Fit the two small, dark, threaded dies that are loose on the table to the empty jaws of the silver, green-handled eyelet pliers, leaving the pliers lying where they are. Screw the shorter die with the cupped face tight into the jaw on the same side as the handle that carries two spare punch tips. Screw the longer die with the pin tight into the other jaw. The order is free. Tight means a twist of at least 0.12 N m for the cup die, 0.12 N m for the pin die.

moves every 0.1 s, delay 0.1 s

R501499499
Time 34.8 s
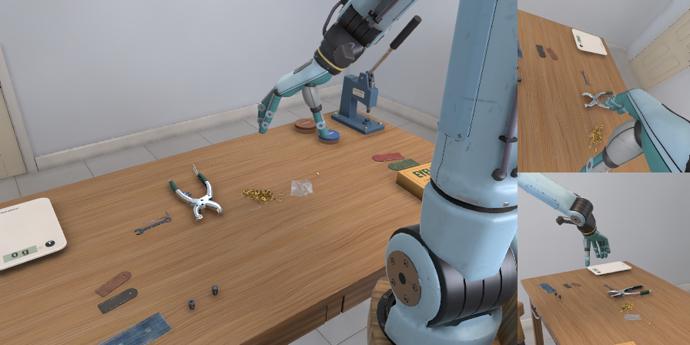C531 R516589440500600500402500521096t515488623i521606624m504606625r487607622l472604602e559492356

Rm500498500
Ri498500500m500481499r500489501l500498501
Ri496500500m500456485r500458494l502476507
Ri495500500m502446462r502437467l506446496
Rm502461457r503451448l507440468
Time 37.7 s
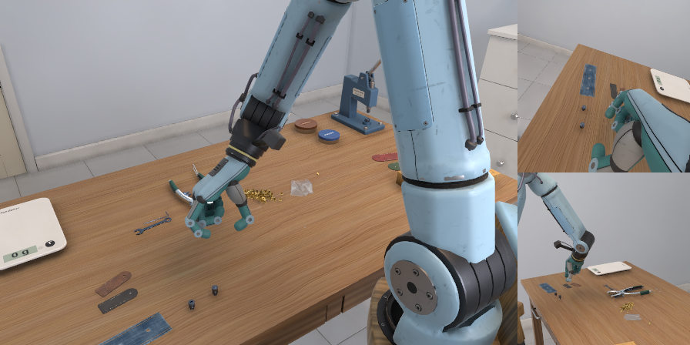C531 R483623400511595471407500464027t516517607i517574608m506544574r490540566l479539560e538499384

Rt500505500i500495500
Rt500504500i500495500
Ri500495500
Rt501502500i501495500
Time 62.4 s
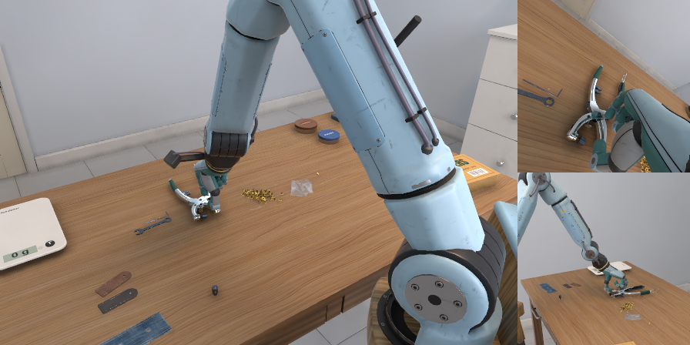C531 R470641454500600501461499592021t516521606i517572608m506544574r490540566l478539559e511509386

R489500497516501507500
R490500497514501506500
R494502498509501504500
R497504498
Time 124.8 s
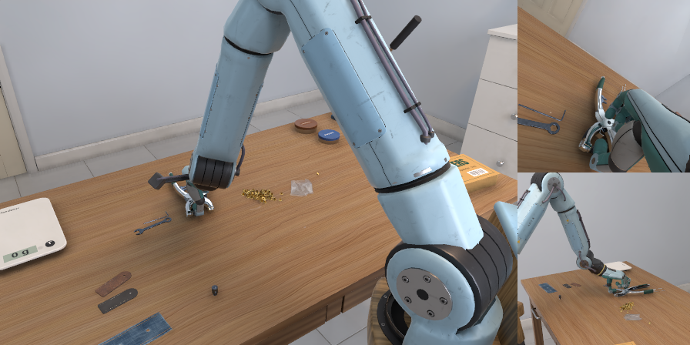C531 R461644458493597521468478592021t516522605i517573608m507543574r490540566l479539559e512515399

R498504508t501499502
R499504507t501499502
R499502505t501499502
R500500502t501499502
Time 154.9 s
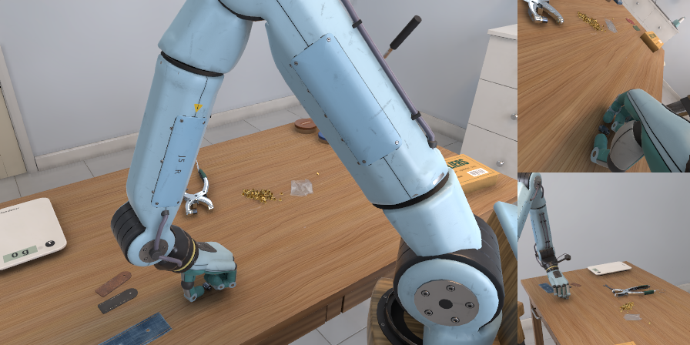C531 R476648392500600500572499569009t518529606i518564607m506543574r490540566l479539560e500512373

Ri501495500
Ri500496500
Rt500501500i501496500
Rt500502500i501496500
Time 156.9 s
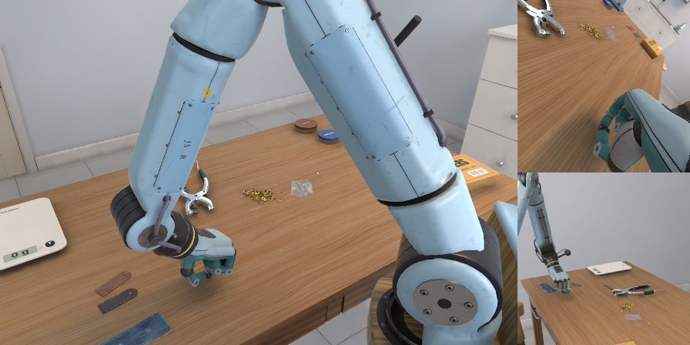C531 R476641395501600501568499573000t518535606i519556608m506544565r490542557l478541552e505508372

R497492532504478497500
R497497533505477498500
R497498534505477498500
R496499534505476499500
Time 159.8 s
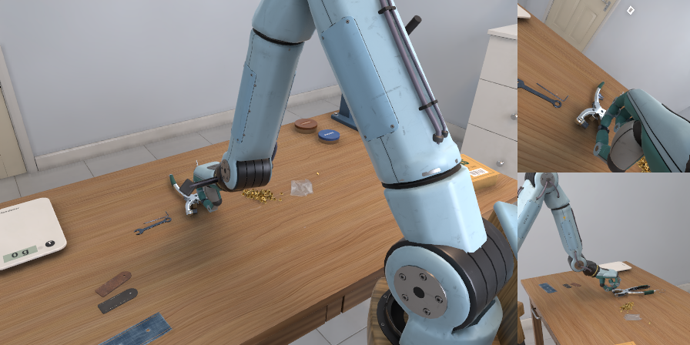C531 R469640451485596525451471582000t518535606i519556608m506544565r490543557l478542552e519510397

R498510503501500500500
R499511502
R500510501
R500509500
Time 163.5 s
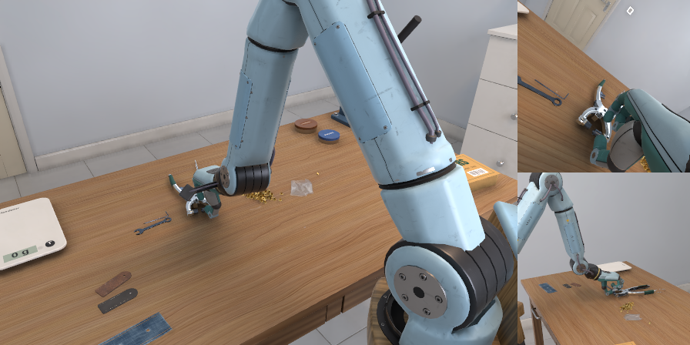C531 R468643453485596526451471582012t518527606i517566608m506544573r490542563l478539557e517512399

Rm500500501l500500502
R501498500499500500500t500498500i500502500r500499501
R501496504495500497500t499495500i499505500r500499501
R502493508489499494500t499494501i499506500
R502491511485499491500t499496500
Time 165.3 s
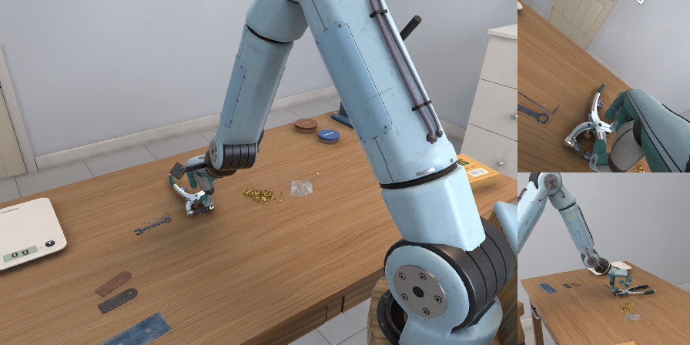C531 R463641461489598518449478583022t517521606i517573608m506544574r490541566l478539560e519512399

R498507502
R499510500
R501509500
R501508499
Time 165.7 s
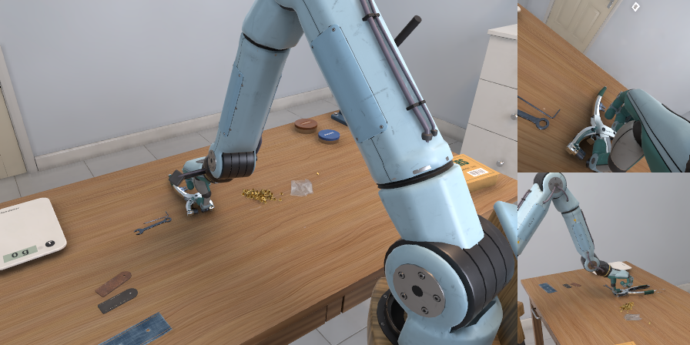C531 R462643462486597522450474582022t516521606i517573608m506544574r490541566l478539560e517514403

R503507497
R504507495
R505506494
R505506493
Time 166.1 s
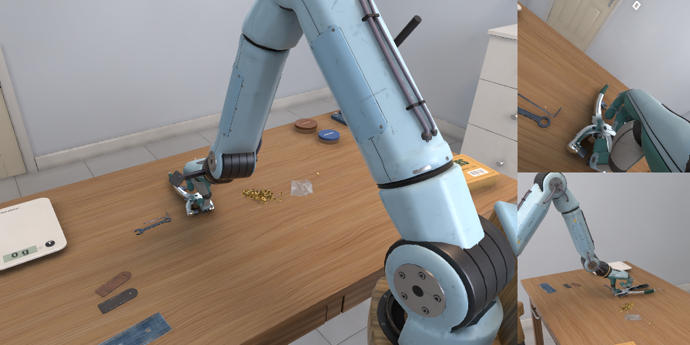C531 R462644462487597521450475583020t516523606i517573608m506544574r490541566l478539560e517515403

R506506492t500496501
R506506492
R506505492t500495502
R505504493t500494503
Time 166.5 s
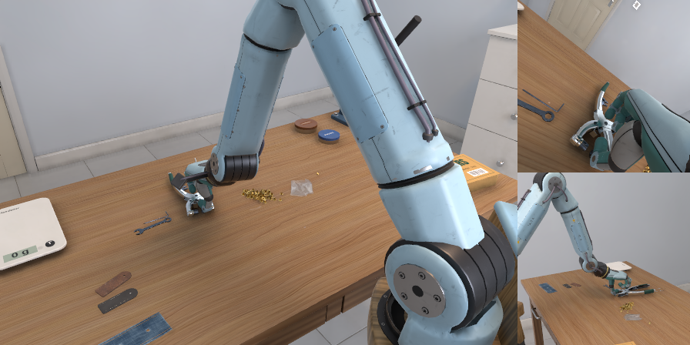C531 R463644460487597521450475583019t516524605i517573608m506544574r490541566l478539560e517514403

R504502494
R503499496t500493503
R501495498
R500492501
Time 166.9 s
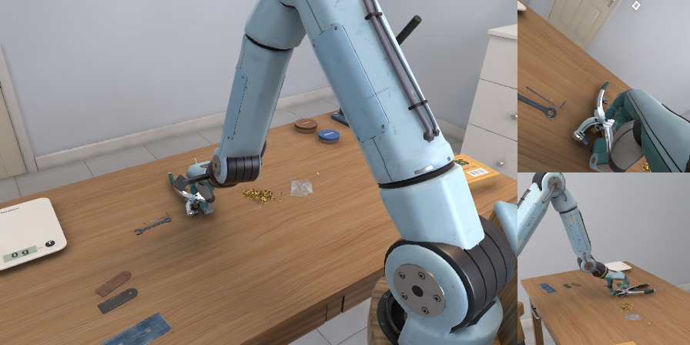C531 R464644459487597521450475583021t516522606i517573608m506544574r490541566l478539560e517514402

R497491505t500495502
R495492508
R494496510t500501499
R495501509t500504499
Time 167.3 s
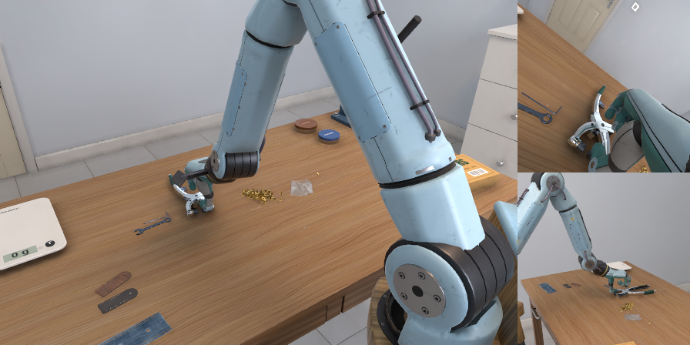C531 R463641460486597522450474582026t516516608i517573608m506544574r490541566l478539560e518513401

R497505506t500504499
R499508503t500503499
R500508501
R500508499
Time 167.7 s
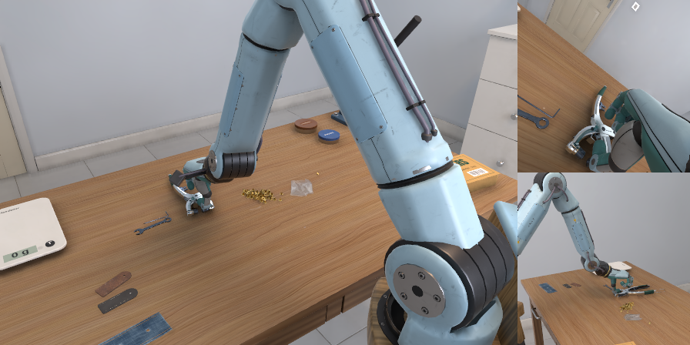C531 R462643462486597522450474582022t516520607i517573608m506544574r490541566l478539560e517514403

R502507497
R503506495
R505506494
R505506493
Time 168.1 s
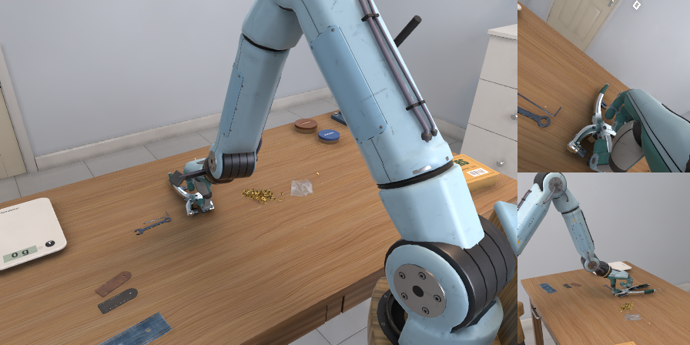C531 R462644462487597521450475583020t516523606i517573608m506544574r490541566l478539560e517515403

R505506492t501498501
R506506491
R505505492t501495502
R505504493t501494502
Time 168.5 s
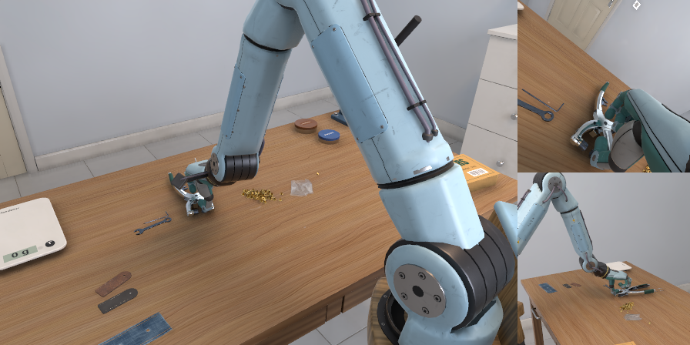C531 R463644460487597521450475583018t516525605i517573608m506544574r490541566l478539560e517514403

R503502494t501493503
R502498496t501493503
R501495498t500493503
R500492500t500493503
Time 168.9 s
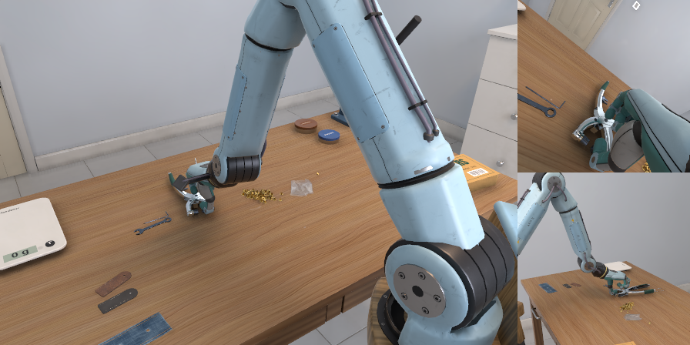C531 R464644459487597521450475583021t517522606i517573608m506544574r490541566l478539560e517514402

R498491504
R495491507t500497501
R496494507t500501499
Rt500504498
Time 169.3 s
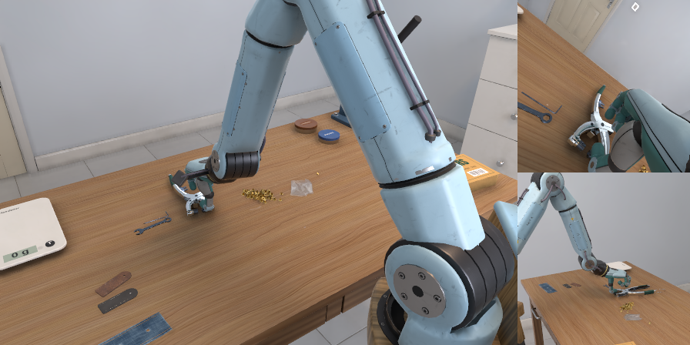C531 R463641460486597522450474583027t517516608i517573608m506544574r490541566l478539560e518513401

Rt500504498
hold
hold
R498500503
R496503506501500500500
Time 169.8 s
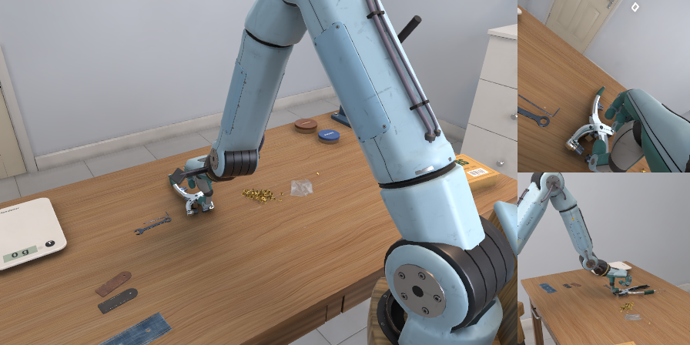C531 R463641461486597522450474582023t517520606i517573608m506544574r490541566l478539560e518513401

R496506506
R498508503
R500508500
R501508499
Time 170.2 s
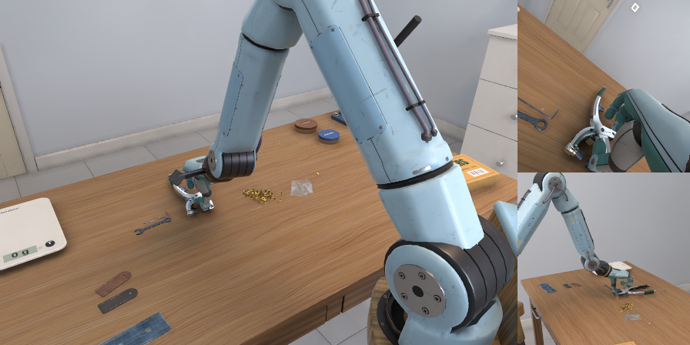C531 R462643463486596522450474582022t517520606i517573608m506544574r490541566l478539560e516515403

R502507497t500501500
R503507495
R504506493
R505506492
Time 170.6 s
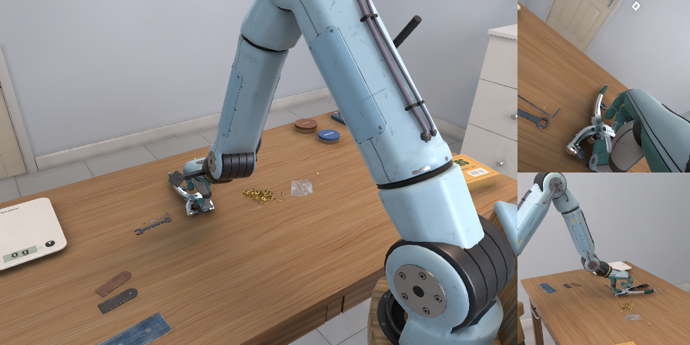C531 R462643462487597522450475583021t516522606i517573608m506544574r490541566l478539560e516515403

R506506492
R506505492t500497502
R505505492t500496502
R505504493t500495503
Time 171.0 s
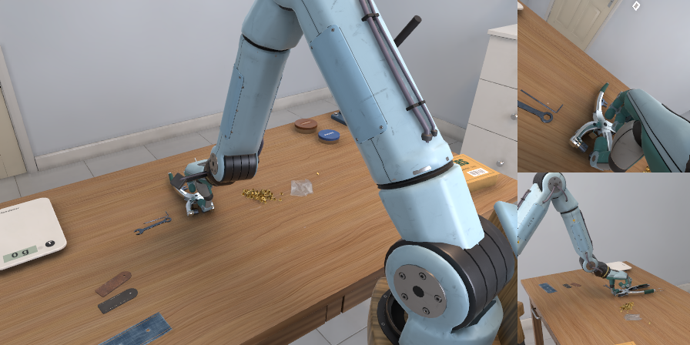C531 R463644460487597521450475583018t517525605i517573608m506544574r490541566l478539560e516514402

R504502494t500494503
R503499496t500493503
R501495498t500493503
R500492500t500493502
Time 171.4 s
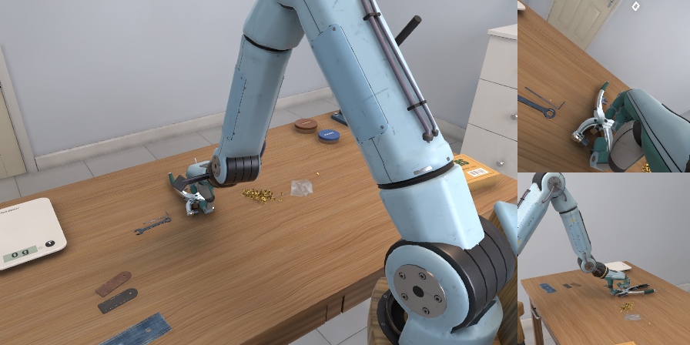C531 R464644459487597522450475582020t517523606i517573608m506544574r490541566l478539560e517514402

R497491504
R495492508
R494496510t500502499
R495501510t500504499
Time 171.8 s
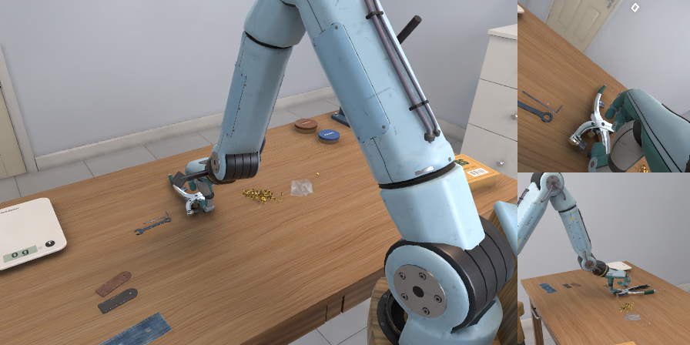C531 R463642460486597522450474582026t517517608i517573608m506544574r490541566l478539560e517513401

R497505507t500504499e498507509
R499508503t500502499e498507509
R500508500e497507508
R500508499e496506506
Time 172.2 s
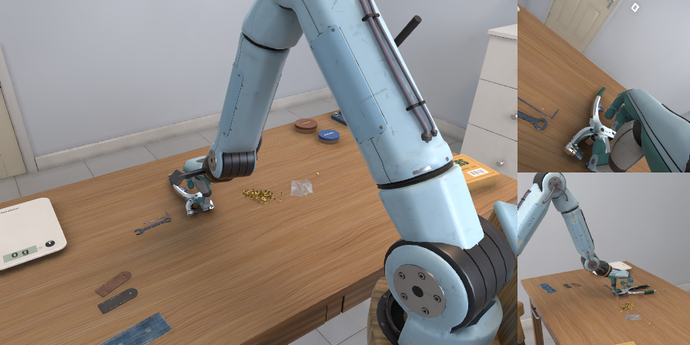C531 R462643463486597522450474582022t517521607i517573608m506544574r490541566l478539560e517515403

R502507497e497504505
R503506495e498503504
R505506494t501501500
R506506493
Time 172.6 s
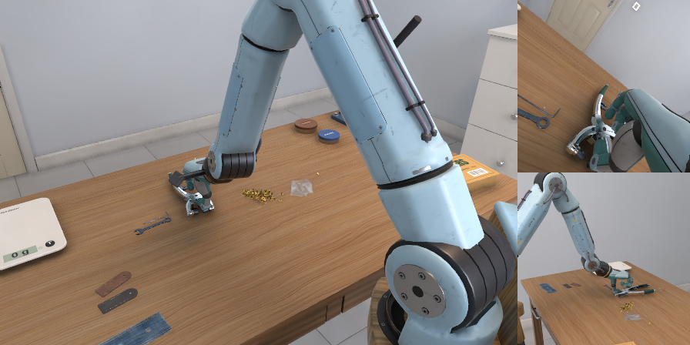C531 R462643462487597522449475582021t516522606i517573608m506544574r490541566l478539560e517515403

R506506492t501498501
R506505492
R505505492t501495502
R505504493
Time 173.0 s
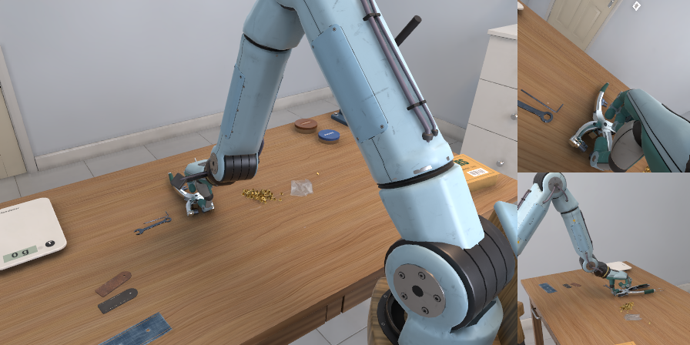C531 R463644460487597521449475582018t516525605i517573608m506544574r490541566l478539560e517514403

R504502495t501494503
R503498496t501493503
R501495498
R500492500t501494502
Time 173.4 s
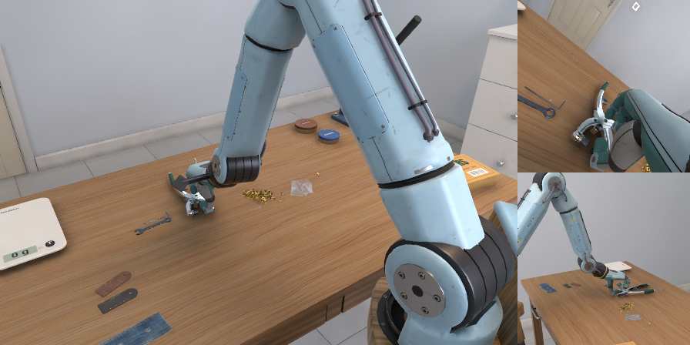C531 R464644459487597522449474582020t516523606i517573608m506544574r490541566l478539560e517514402

R497491505
R496491508
R496494507t500502500
Rt499503499
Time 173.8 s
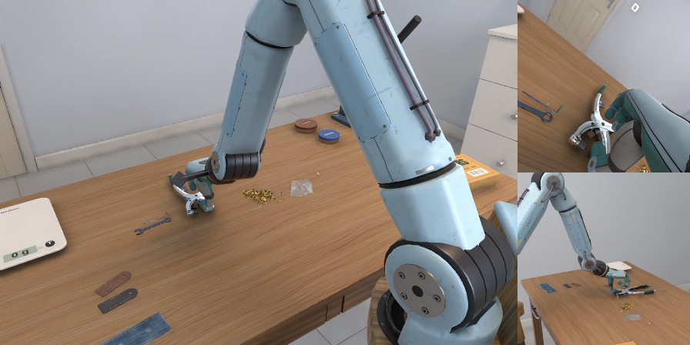C531 R463642460486597522449474582026t517517608i517573608m506544574r490541566l478539560e518513401

Rt499503499
hold
hold
R499500503
R498503505500501500500
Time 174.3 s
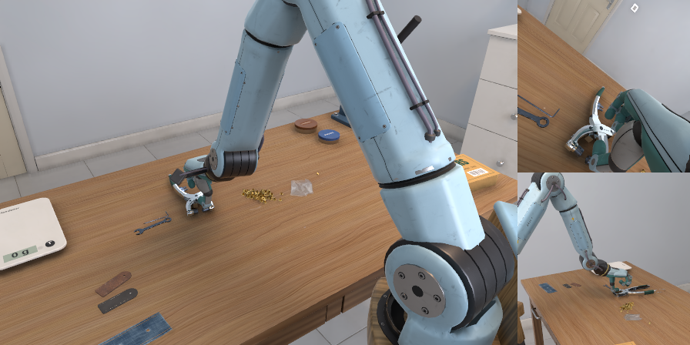C531 R463641461486596522450474582023t516520607i517573608m506544574r490541566l478539560e518513401

R498506505
R499508503
R500509501
R500508499
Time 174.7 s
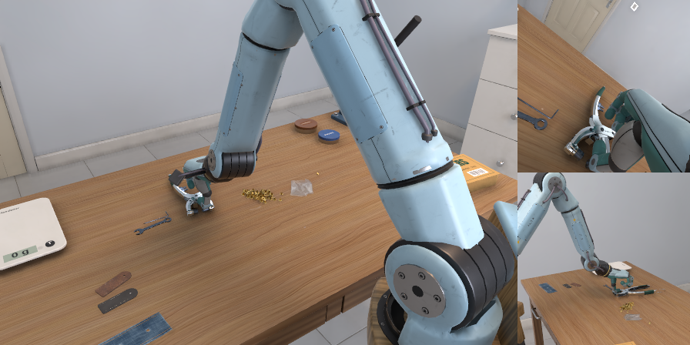C531 R462643463487597522450474583023t516520607i517573608m506544574r490541566l478539560e517515403

R502507497t500501500
R503506495t500502500
R504506494t501501500
R505506493
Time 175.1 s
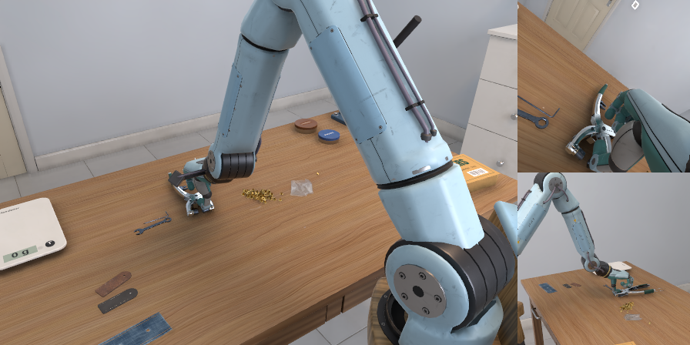C531 R462643462487597521450475583021t516522606i517573608m506544574r490541566l478539560e516515403

R505506492
R506505491
R505505491t500496501
R505504492t500495502
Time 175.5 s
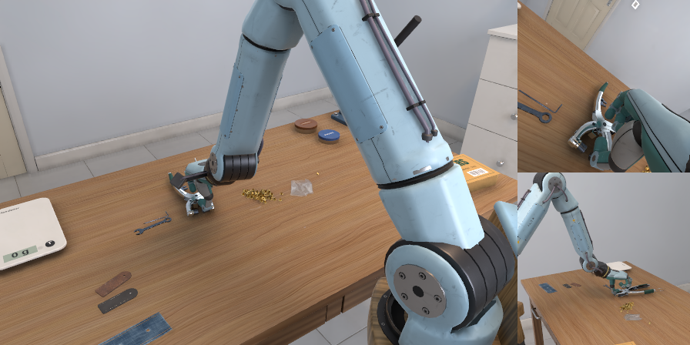C531 R463644461487597521450475583018t516525605i517573608m506544574r490541566l478539560e517514402

R503501494t501494502
R502498496t501493503
R501494498
R500492501t501494502
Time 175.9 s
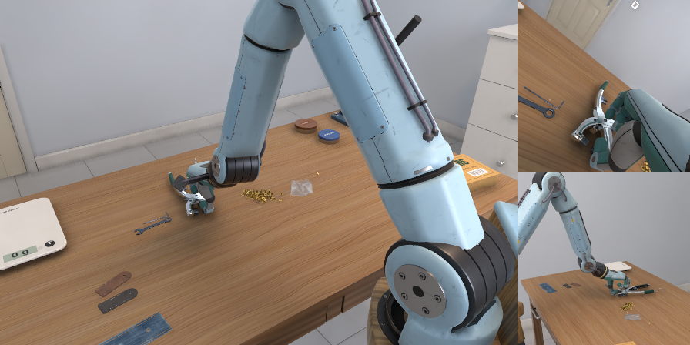C531 R464644459487597522450475583020t517523606i517573608m506544574r490541566l478539560e517514402

R497491505t500496501
R495492508
R494496510t499502499
R495500509t499504499
